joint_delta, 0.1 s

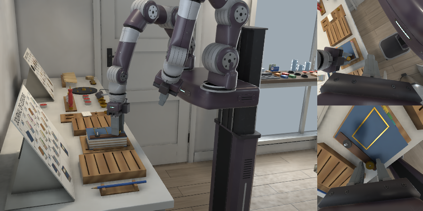R joints -32 36 34 85 0 24 -112, 401 25 941, 0 0 -100, -59 -81 0, 36. L joints 8 -12 44 134 65 35 -19, 242 98 1072, 3 -53 -85, -77 54 -36, 0. Torso joints 823. Base. Camera 645 1284 1426, -30 -91 -28, -95 30 3

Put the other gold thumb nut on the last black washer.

R500500500500499500504503 L501499501500501500499501 B500500500
